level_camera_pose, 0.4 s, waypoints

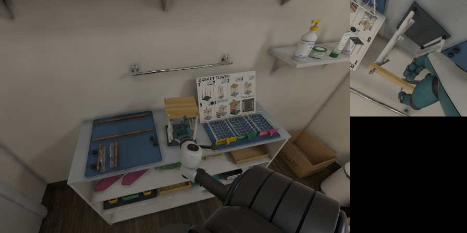R 45 554 561, -12 -32 94, -7 95 32, 32, tips 15 24 124, 24 70 125, 7 71 125, -10 41 65, -21 39 60. Base. Head -43 43. Camera 786, 0 68 73, 100 0 0
R511638390488468594493595532032t500500500i500500500m500500500r500500500l500500500 B500500500 E500500

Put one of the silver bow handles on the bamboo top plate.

R512639384488467594493594532032r500499501l501500500 E501499
